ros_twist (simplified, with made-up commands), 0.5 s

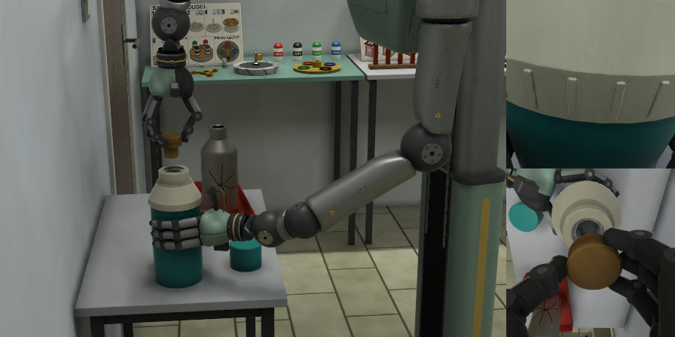R 570 12 327, 4 0 -100, 100 -3 4, 40, tips 0 -27 144, 23 19 145, 0 31 147, -23 21 146. L 580 2 125, 80 -60 -9, -60 -80 0, 92, tips 0 56 145, 23 -54 147, 0 -54 146, -23 -55 146. Base. Camera 838 1660 801, -25 -92 -31, -96 26 -2

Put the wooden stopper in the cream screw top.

right_twist: {linear: {x: -0.009, y: 0.002, z: -0.071}, angular: {x: 0.00, y: 0.00, z: 0.00}}
right_gripper: {position: 0.025}
right_thumb: {thumb_x: 0.000, thumb_y: 0.000, thumb_z: 0.000}
right_index: {index_x: 0.000, index_y: 0.000, index_z: 0.000}
right_middle: {middle_x: 0.000, middle_y: 0.000, middle_z: 0.000}
right_ring: {ring_x: 0.000, ring_y: 0.000, ring_z: 0.000}
left_twist: {linear: {x: 0.000, y: 0.000, z: 0.000}, angular: {x: 0.00, y: 0.00, z: 0.00}}
left_gripper: {position: 0.077}
left_thumb: {thumb_x: 0.000, thumb_y: 0.000, thumb_z: 0.000}
left_index: {index_x: 0.000, index_y: 0.000, index_z: 0.000}
left_middle: {middle_x: 0.000, middle_y: 0.000, middle_z: 0.000}
left_ring: {ring_x: 0.000, ring_y: 0.000, ring_z: 0.000}
cmd_vel: {linear: {x: 0.000, y: 0.000}, angular: {z: 0.000}}
